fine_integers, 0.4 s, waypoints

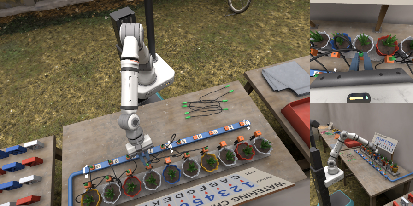R 622 -334 174, 62 -9 -78, -15 -99 0, 12. Base. Camera 802 -364 969, -45 26 -85, 56 83 -5
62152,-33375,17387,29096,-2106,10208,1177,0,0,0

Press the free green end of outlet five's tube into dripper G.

62229,-33151,17269,29116,-2090,10247,44,24,-5,-4
